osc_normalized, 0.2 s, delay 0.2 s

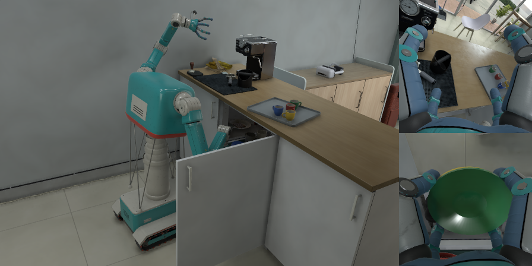R 311 -275 517, 0 0 -100, 79 61 0, 88, tips 0 -50 123, 52 0 123, 0 52 123, -48 0 123. L 491 163 1247, 84 -48 -24, 10 -31 95, 120, tips 0 67 123, 66 0 123, 0 -66 123, -67 0 123. Base. Camera -912 -1723 1618, 53 73 -43, 82 -57 3

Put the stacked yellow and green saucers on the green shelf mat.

[0.000, 0.000, 0.000, 0.000, 0.000, 0.000, -0.16, 0.000, 0.000, 0.000, 0.000, 0.000, 0.000, 0.000, 0.000, 0.000, 0.000, 0.000, 0.000, 0.000, 0.000, 0.000, 0.000, 0.000, 0.000, -0.90, 0.000, 0.000, 0.000, 0.000, 0.000, 0.000, 0.000, 0.000, 0.000, 0.000, 0.000, 0.000, 0.043, -0.002, 0.010]
